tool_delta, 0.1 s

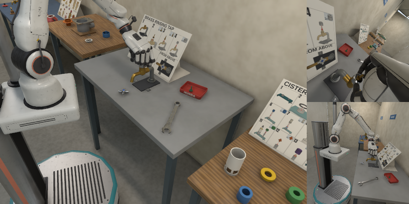R -37 598 1062, 3 100 -1, 81 -3 -58, 17, tips 23 36 155, 25 88 156, 9 61 100, -14 57 89, -30 56 80. Base. Camera 1570, 2 62 78, 100 -4 0

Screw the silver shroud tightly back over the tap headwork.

R500499501500497552485t502510498i501493498m500500495r500501496l501501497
